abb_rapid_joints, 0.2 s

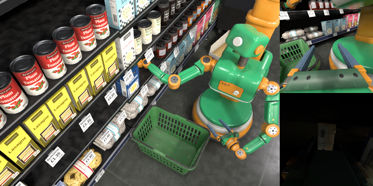R joints 75 23 82 81 -9 -37 118, 322 -700 520, 36 -93 -9, 93 36 1, 80. L joints 40 29 -71 59 -38 88 -120, 244 2 281, -52 -85 -7, -85 53 -4, 80. Torso joints 195. Camera 1073 68 1501, -50 -38 -78, -55 83 -4
T_ROB_R: MoveAbsJ [75.2,23.4,81.6,80.5,-9.0,-36.6,117.7], vmax, fine, tool0;
T_ROB_R: g_MoveTo 80.0;
T_ROB_L: MoveAbsJ [40.3,28.9,-71.5,58.6,-37.9,88.4,-120.4], vmax, fine, tool0;
T_ROB_L: g_MoveTo 80.0;
Set_torso [195.0];

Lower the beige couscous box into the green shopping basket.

T_ROB_R: MoveAbsJ [76.8,30.1,81.7,67.6,-9.9,-30.6,118.1], vmax, fine, tool0;
